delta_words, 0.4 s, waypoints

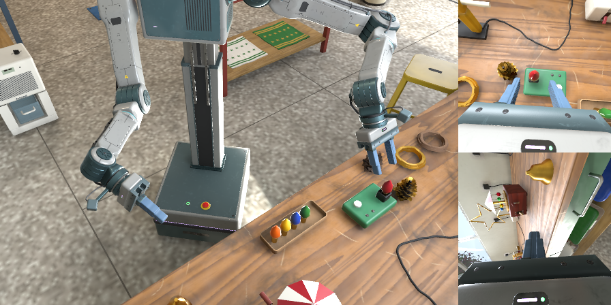R -172 780 534, 77 42 -48, -36 91 23, 0. L 423 754 686, 32 84 -44, -81 0 -59, 54. Camera 1782, 0 72 70, 100 0 0

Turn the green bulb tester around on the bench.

R right 0 open 1 L right 18 down 94 near 25 tipnear 4 tipright 3
